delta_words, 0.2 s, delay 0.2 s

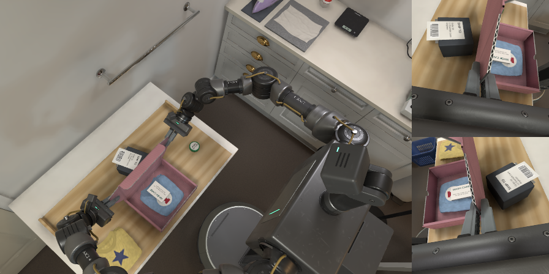R -44 1104 467, -49 61 -62, -80 -2 61, 5. L -228 1114 227, 47 62 63, 79 1 -61, 5. Base. Camera 2136, 10 91 41, 99 -11 0

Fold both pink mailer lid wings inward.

R left 5 down 8 near 12 cw 6 open 2 L right 3 down 1 near 3 ccw 6 open 3 B500500500
